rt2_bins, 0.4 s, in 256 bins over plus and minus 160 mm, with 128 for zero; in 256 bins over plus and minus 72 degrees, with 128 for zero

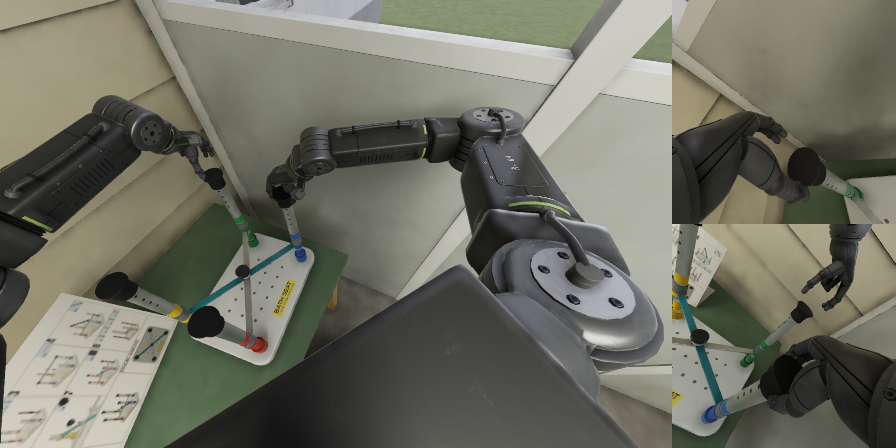R 520 -109 387, 5 1 -100, 79 61 4, 32, tips 11 17 104, 21 62 105, 4 61 105, -8 36 47, -19 36 43. L 675 35 445, 2 -4 -100, -93 37 -3, 68, tips 12 1 105, 20 -80 105, 5 -79 105, -8 -34 55, -18 -33 50. Base. Camera 119 -36 831, 49 -28 -82, -49 -87 0

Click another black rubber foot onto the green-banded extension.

0 128 129 128 128 128 128 152 123 96 141 131 146 133 128 144 134 128 128 128 128 128 128 128 128 128 128 128 128 40 128 128 128 128 128 128 128 128 128 128 128 128 128 128 128 128 128 128
